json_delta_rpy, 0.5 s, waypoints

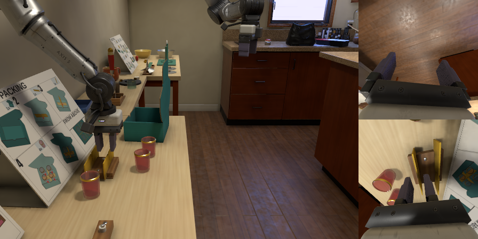R 192 -424 888, 0 0 -100, -87 -50 0, 26. L 412 178 1104, 0 0 -100, 0 100 0, 94. Base. Camera 753 -1000 1256, -45 82 -35, 87 49 1

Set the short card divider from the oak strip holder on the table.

{"right": {"position": {"x": -4.9, "y": 8.7, "z": -40.0}, "rotation": {"roll": -0.1, "pitch": -0.2, "yaw": -0.4}, "grip": 0.00}, "left": {"position": {"x": 0.2, "y": -0.2, "z": 0.4}}, "base": {"forward": 0.0, "left": 0.3, "turn_left": 0.0}}
